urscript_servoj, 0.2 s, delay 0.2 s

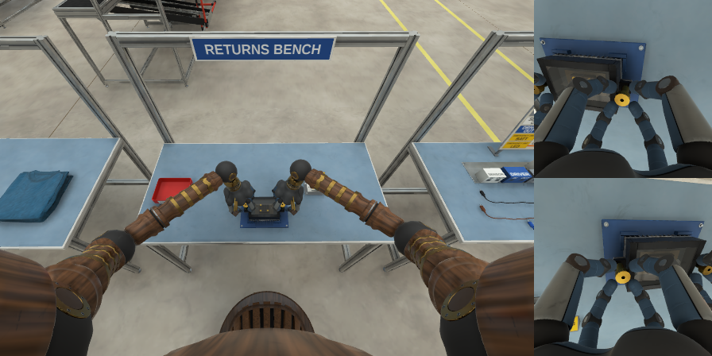R joints 48 40 -97 92 46 -79 1, 592 -79 86, -1 18 -98, 69 71 13, 37, tips 0 -28 178, 28 0 178, 0 28 179, -28 0 179. L joints 52 38 -98 93 44 -80 2, 590 102 84, 1 -17 -99, -73 67 -12, 37, tips 0 29 179, 28 0 179, 0 -28 179, -28 0 179. Torso joints 652. Base. Camera 109 0 1024, 56 0 -83, -1 -100 0
servoj([0.8351, 0.6912, -1.6974, 1.6021, 0.8082, -1.3796, 0.0257]) # right
rq_move(207) # right
set_thumb([0.000, -0.028, 0.178]) # right
set_index([0.028, 0.000, 0.178]) # right
set_middle([0.000, 0.028, 0.179]) # right
set_ring([-0.028, 0.000, 0.179]) # right
servoj([0.9044, 0.6643, -1.7037, 1.6255, 0.7708, -1.4001, 0.0422]) # left
rq_move(207) # left
set_thumb([0.000, 0.029, 0.179]) # left
set_index([0.028, 0.000, 0.179]) # left
set_middle([0.000, -0.028, 0.179]) # left
set_ring([-0.028, 0.000, 0.179]) # left
set_torso([0.652])
set_base([0.000, 0.000, 0.0000])

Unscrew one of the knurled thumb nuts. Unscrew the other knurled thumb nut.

servoj([0.8500, 0.5121, -1.5261, 1.6048, 0.6448, -1.5038, 0.7630]) # right
set_ring([-0.027, 0.000, 0.178]) # right
servoj([0.8446, 0.8447, -1.8466, 1.6196, 0.9205, -1.2576, -0.6985]) # left
rq_move(210) # left
set_thumb([0.000, 0.027, 0.179]) # left
set_index([0.026, 0.000, 0.179]) # left
set_middle([0.000, -0.026, 0.179]) # left
set_ring([-0.027, 0.000, 0.178]) # left
set_base([0.000, 0.000, 0.0003])
